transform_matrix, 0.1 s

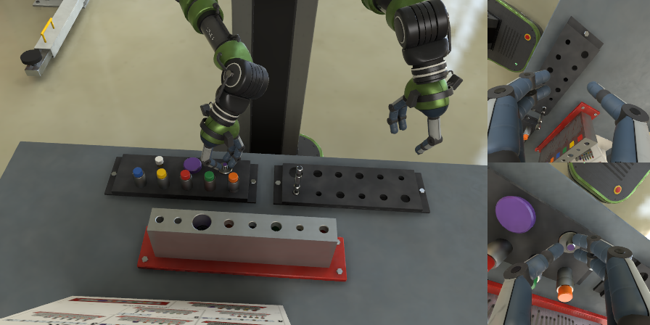R 418 -103 44, -3 4 -100, -60 80 5, 12, tips 0 -16 145, 12 14 147, -12 14 147. L 441 292 187, 0 0 -100, 87 49 0, 50, tips 0 34 146, 12 -33 147, -12 -33 147. Base. Camera 1093 -9 861, -64 -4 -77, -7 100 0
right matrix: -0.798 -0.601 -0.029 0.418 -0.602 0.798 0.035 -0.103 0.002 0.046 -0.999 0.044; gripper: 0.012; thumb: 0.000 -0.016 0.145; index: 0.012 0.014 0.147; middle: -0.012 0.014 0.147
left matrix: -0.491 0.871 0.003 0.441 0.871 0.491 -0.003 0.292 -0.004 0.001 -1.000 0.187; gripper: 0.050; thumb: 0.000 0.034 0.146; index: 0.012 -0.033 0.147; middle: -0.012 -0.033 0.147
base: 0.000 0.000 0.000

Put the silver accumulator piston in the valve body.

right matrix: -0.799 -0.601 -0.028 0.419 -0.602 0.798 0.036 -0.103 0.000 0.045 -0.999 0.038; gripper: 0.003; thumb: 0.000 -0.012 0.145; index: 0.012 0.008 0.147; middle: -0.012 0.008 0.147
left matrix: -0.490 0.872 0.002 0.442 0.872 0.490 -0.004 0.292 -0.004 -0.001 -1.000 0.187; index: 0.012 -0.033 0.146
